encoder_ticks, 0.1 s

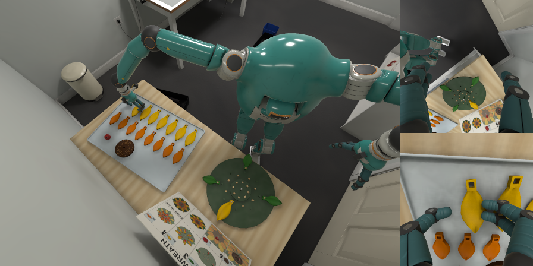R joints 79 115 -133 70 -26 44 38, 145 -762 794, 0 0 -100, 22 98 0, 49, tips 0 -34 131, 12 33 132, -12 33 131. L joints 120 86 -75 128 -64 93 90, 359 223 1059, 0 1 -100, 93 36 0, 126, tips 0 75 145, 12 -74 147, -12 -74 147. Torso joints 439. Base. Camera 640 -198 1711, -40 -14 -90, -24 97 -5
2944,3355,538,2847,1748,2546,2475,49,0,-34,131,12,33,132,-12,33,131,3409,3028,1196,3500,1323,3107,3076,126,0,75,145,12,-74,147,-12,-74,147,439,0,0,2048

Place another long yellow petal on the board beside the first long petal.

2832,3359,646,2871,1753,2531,2502,49,0,-33,131,12,33,132,-12,33,131,3410,3029,1197,3501,1324,3107,3076,126,0,75,145,12,-74,147,-12,-74,147,439,0,0,2048
